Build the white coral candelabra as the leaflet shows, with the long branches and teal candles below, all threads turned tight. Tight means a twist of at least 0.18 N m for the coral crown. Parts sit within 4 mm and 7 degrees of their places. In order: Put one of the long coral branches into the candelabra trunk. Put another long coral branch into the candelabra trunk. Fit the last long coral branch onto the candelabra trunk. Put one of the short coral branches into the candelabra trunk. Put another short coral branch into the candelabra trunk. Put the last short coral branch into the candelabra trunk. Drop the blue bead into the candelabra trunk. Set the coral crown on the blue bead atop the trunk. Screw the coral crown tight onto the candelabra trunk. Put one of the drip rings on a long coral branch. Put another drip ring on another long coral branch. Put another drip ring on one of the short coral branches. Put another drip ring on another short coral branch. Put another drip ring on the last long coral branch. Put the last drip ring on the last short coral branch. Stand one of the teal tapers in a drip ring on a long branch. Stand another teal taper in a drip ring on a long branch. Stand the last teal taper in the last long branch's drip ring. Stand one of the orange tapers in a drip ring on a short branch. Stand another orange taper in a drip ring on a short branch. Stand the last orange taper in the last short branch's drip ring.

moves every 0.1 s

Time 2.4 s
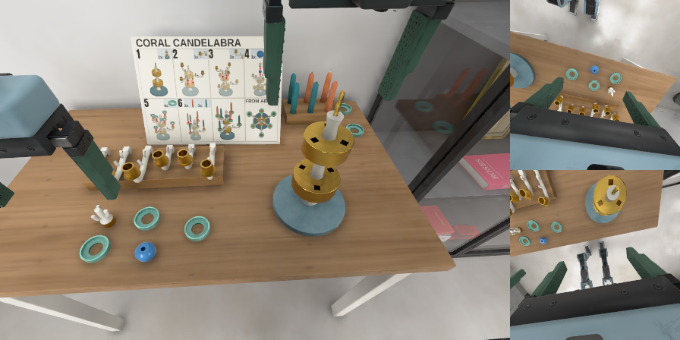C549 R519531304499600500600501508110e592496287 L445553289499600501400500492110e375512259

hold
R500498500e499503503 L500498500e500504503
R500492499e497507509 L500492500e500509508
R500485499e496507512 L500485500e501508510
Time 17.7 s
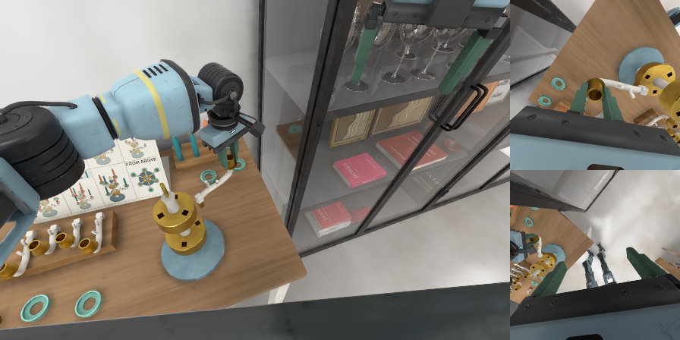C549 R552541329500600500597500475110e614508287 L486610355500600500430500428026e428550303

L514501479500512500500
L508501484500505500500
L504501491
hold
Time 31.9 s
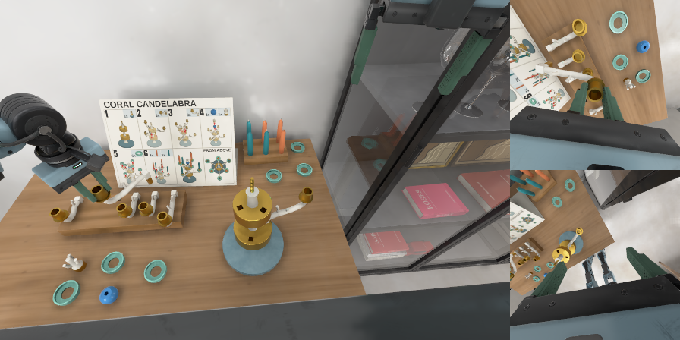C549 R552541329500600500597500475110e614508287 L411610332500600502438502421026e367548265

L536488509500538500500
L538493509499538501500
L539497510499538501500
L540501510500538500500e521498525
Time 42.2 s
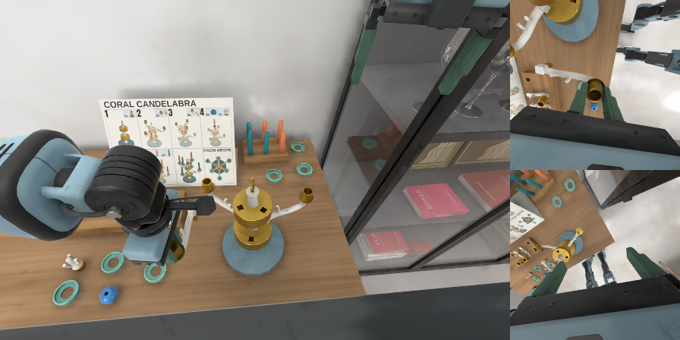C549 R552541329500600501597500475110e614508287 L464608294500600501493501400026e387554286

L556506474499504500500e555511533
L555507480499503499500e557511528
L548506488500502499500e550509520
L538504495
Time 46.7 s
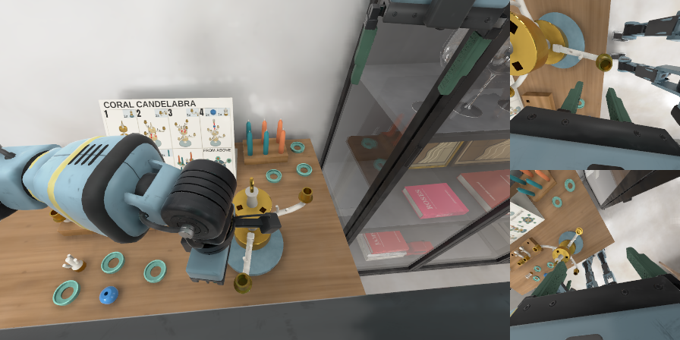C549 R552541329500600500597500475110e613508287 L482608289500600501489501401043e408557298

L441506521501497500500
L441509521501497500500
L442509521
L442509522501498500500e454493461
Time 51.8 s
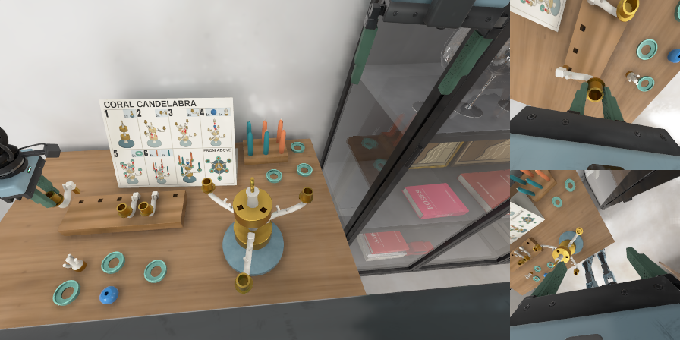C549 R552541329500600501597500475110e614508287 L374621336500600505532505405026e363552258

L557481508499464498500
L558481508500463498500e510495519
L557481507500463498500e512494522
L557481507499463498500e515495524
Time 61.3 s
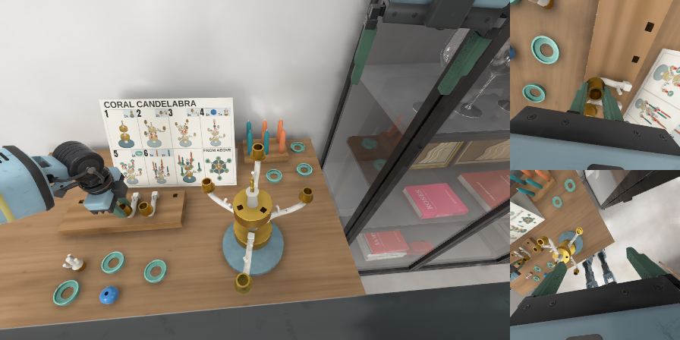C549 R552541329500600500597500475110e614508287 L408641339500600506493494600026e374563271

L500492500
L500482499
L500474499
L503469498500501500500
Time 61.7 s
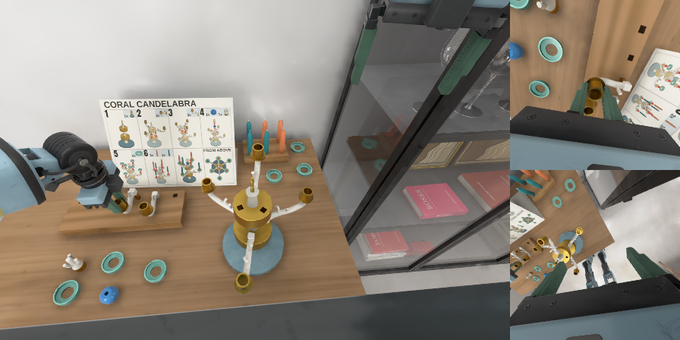C549 R552541329500600501597500475110e614508287 L408633339500600506493494600026e372560270

L512462495499506500500
L523456491499513501500
L536457488499521501500
L546462485498526501500e507484513
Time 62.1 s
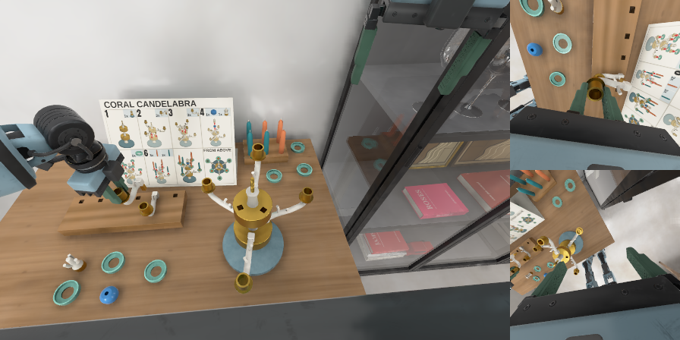C549 R552541329500600500597500475110e614508287 L420616334500600505516495599026e371554270

L550465484498528501500e511484517
L550465483498529500500
L550464483498529500500
L550464483498529500500
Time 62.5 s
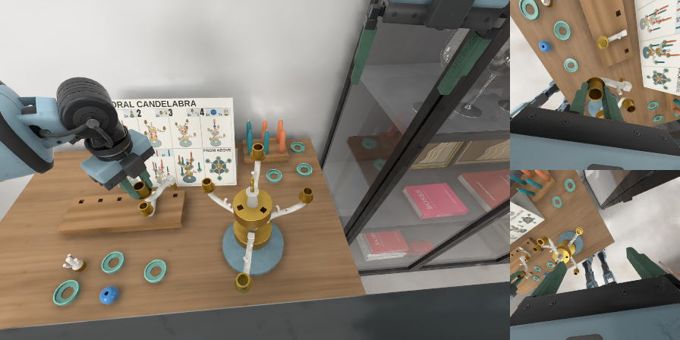C549 R552541330500600500597500475110e614508287 L441600326500600502556498583026e377548278

L550464484499529500500
L550465484499528500500
L550467483499527500500
L548471482498525500500e532483523
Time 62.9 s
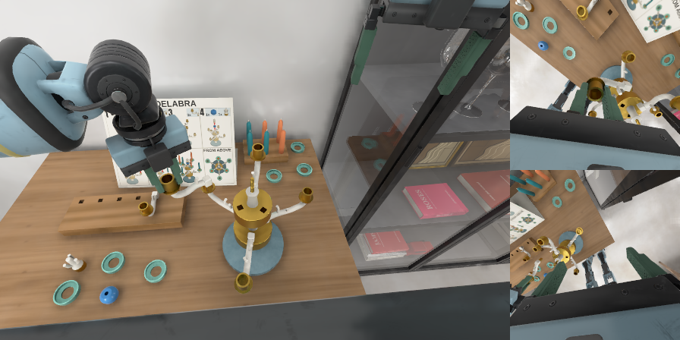C549 R552541330500600500597500475110e614508287 L462586319499600501585500553026e389542288

L541483483499518500500e528487518
L533495484499511499500
L523503487
L514505491
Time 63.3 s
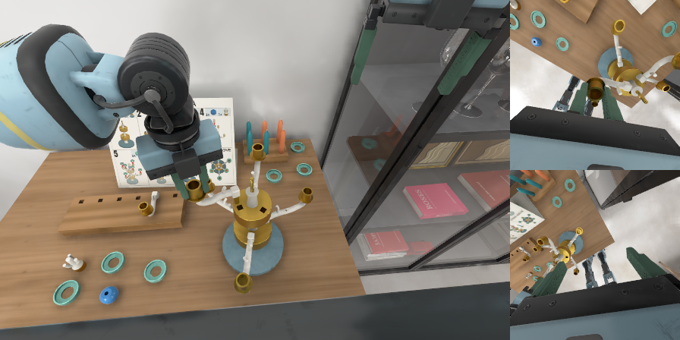C549 R552541330500600500597500475110e613508287 L475584312500600499591500540026e399539295

L507503495500500500500
hold
L500500500
hold
L500500500
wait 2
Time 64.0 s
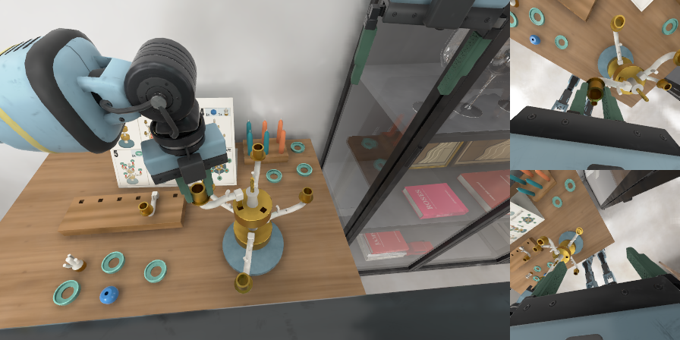C549 R552541330500600500597500475110e614508287 L476585312500600499591501541026e400539295

L500501500501501500500
L500502499501502500500
L500503499
L500504499
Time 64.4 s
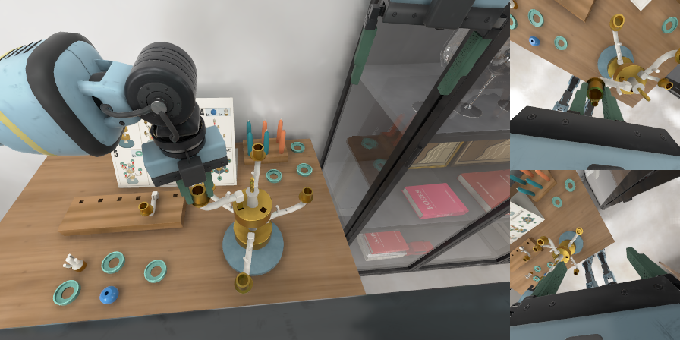C549 R552541330500600500597500475110e614508287 L476586311500600500592500539026e400539295

L500504500
L500503500
L500503500
L500504500
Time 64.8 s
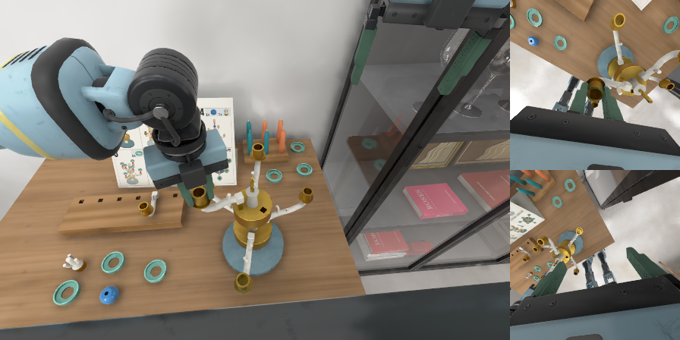C549 R552541330500600500597500475110e614508287 L476587311500600500592500539026e400540295

L500504500
L500504500
L500505500
L500505500
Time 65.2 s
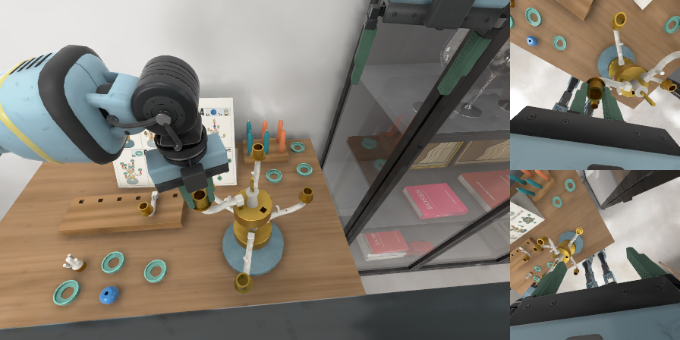C549 R552541330500600500597500475110e614508287 L476589311500600500592500539026e400541295

L500505500
L500505500
L500506500
L500505500
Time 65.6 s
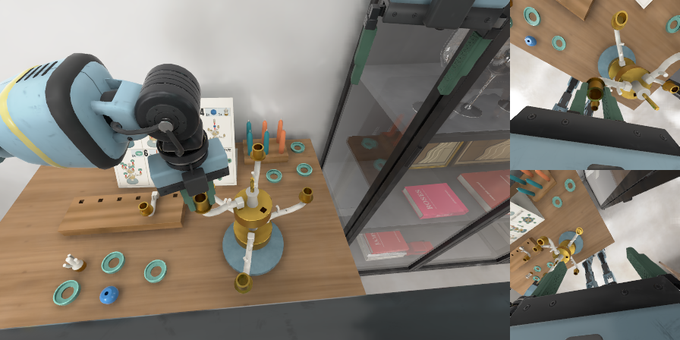C549 R552541330500600500597500475110e614508287 L476592311500600500592500539026e400543295

L500505500
L500505500
L500504500
L500502500
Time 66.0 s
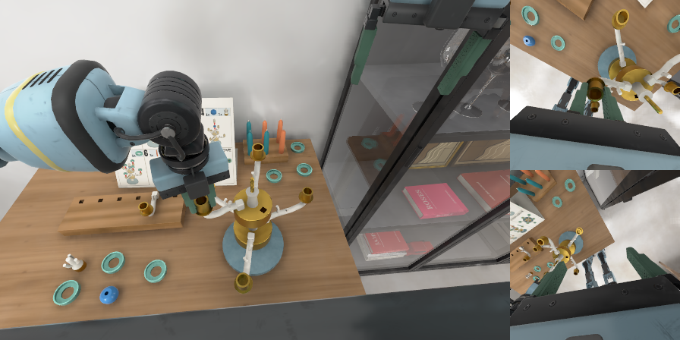C549 R552541330500600501597500475110e614508287 L476594311500600500592500539026e400544295

hold
L500500500500500501500
hold
hold
L499501500500500500517
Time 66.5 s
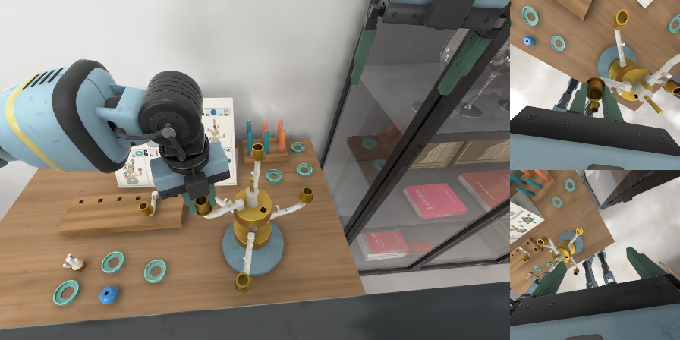C549 R552542330500600500597500475110e614508287 L476593311499600501592500539027e400544295

hold
hold
hold
L501495500
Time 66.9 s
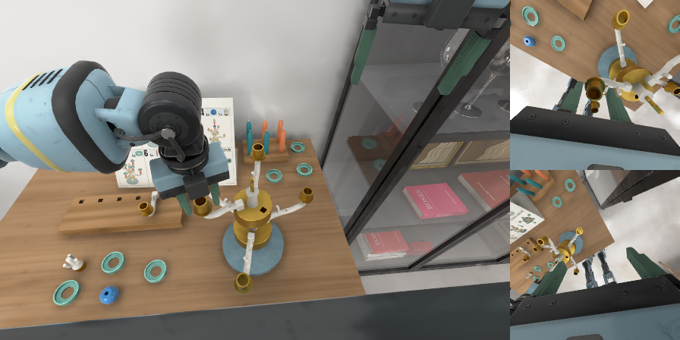C549 R552541330500600500597500475110e614508287 L476594311499600500592500539043e400544295

L501486500
L498476501500502500500
L494469504500506500500
L482476510500514500500
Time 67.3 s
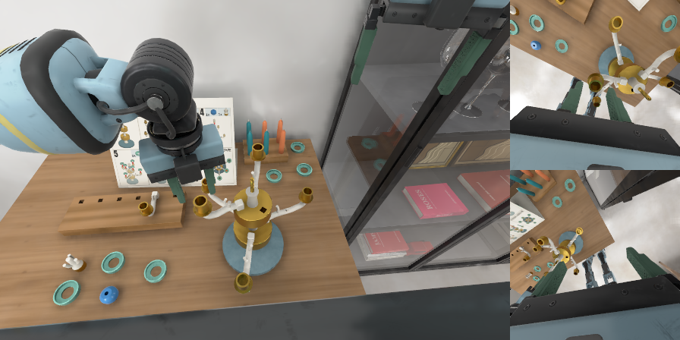C549 R552541330500600501597500475110e613508287 L474583313499600501595500533043e400539295

L468493517501526500500
L458510522501534500500
L455519523501537501500
L457525522501538501500
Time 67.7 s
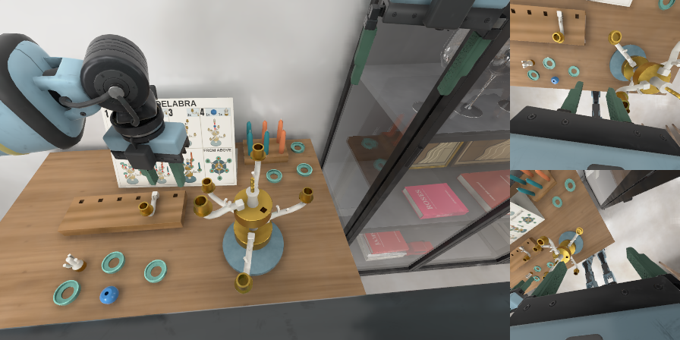C549 R552541330500600500597500475110e614509287 L457587322499600502599501484043e389542288

L460529521501539501500e478512483
L463533520501539501500e482511484
L464536519501539501500
L465538518501539501500
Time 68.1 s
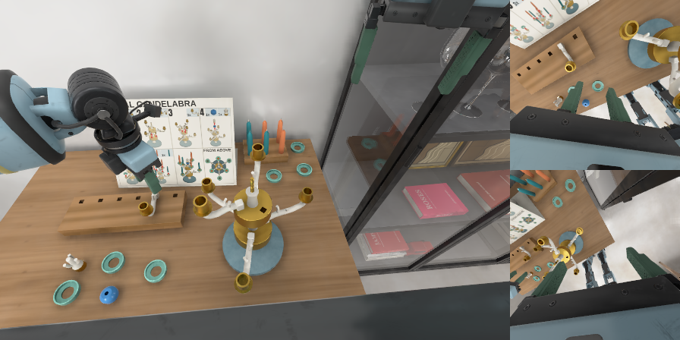C549 R552541330500600501597500475110e614508287 L441602331500600503574503433043e381548282

L467542516501538502500
L469541516501538502500
L470541516501537502500
L473538514501533501500
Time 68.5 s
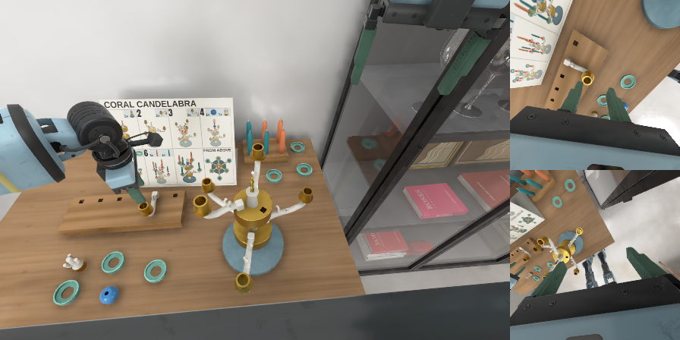C549 R552542330500600501597500475110e614508287 L427620338499600505529505404043e377554278

L478534511501526501500
L486527507501517501500
L494521503501509501500
L499513501
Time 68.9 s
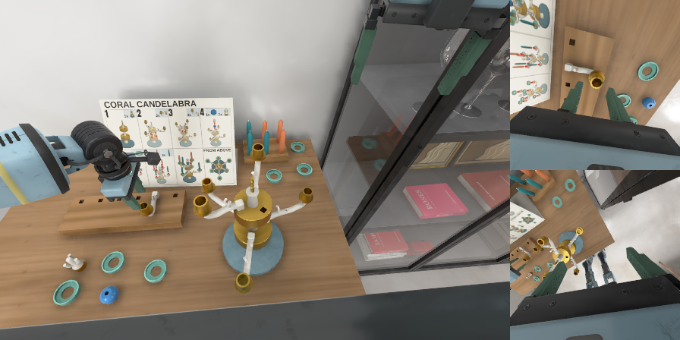C549 R552542330500600501597500475110e614508287 L422631340499600506507506400043e378559276

L500506500500501500500
hold
hold
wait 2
L500507500
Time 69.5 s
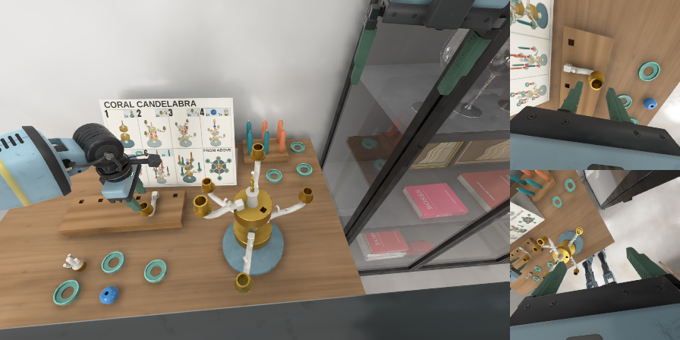C549 R552542330500600500597500475110e614508287 L422631341499600506507506400043e378559277

L500514500
L500519499
L500519499
L500517499e502504501
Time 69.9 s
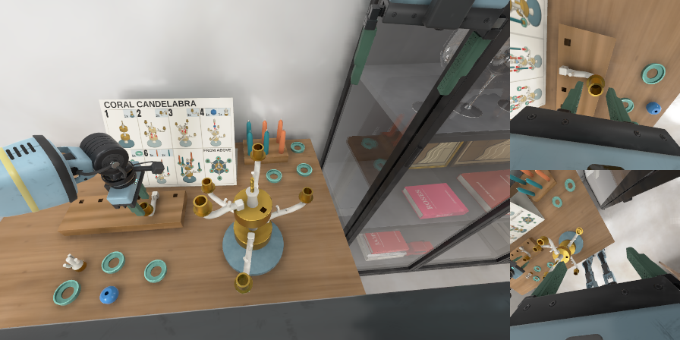C549 R552542330500600500597500475110e614509287 L422639340499600505507505400043e379563277

L500512500
L500506500
hold
hold
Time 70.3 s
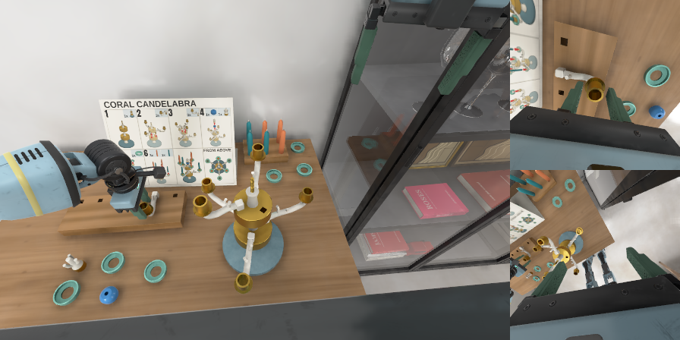C549 R552541329500600501597500475110e614508287 L422642340499600506507506400043e380563277

L500500500500500500460
L500500500500500500460
L500500500500500500460
L500500500500500500473
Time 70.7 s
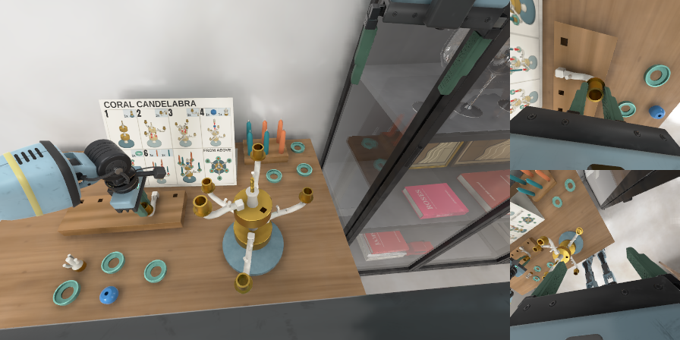C549 R552541329500600500597500475110e614508287 L422642340499600506507506400027e380563277

L500498500
L500492499
L500484499
L501478499
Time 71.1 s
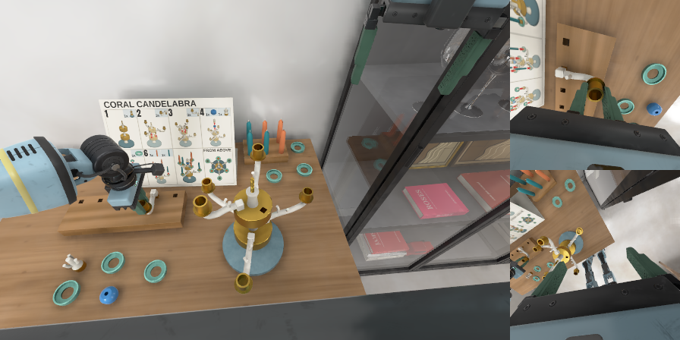C549 R552541329500600500597500475110e614508287 L422637340499600506507506400026e379562277

L500474499
L500473498499500499500
L500473498498500499500
L501479498496500499500
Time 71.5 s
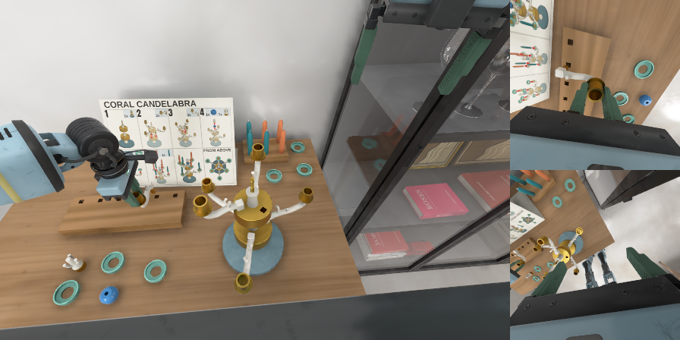C549 R552541329500600500597500475110e614508287 L422626339500600504507504400026e377557276

L501484499496500499500
L501492499
L500497500499500500500
hold
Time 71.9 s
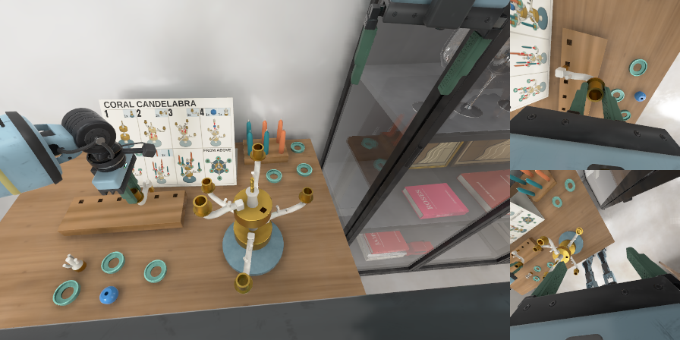C549 R552541329500600500597500475110e614508287 L423623339501600500507500400026e377556277

hold
B499499500
B493495500
B482487500
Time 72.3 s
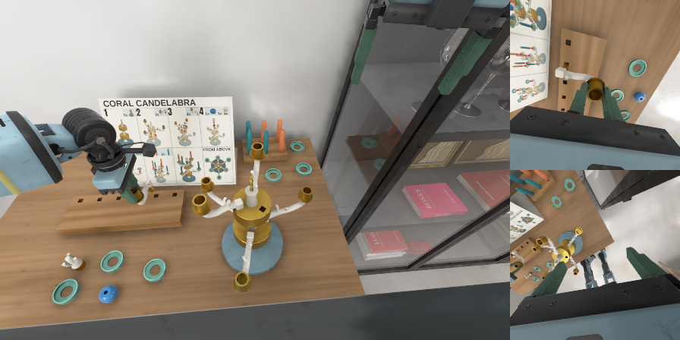C549 R552542329500600500597500475110e614508287 L423624338501600500507500400026e377555276

B471479500
B463473499
B460472499
B464475500
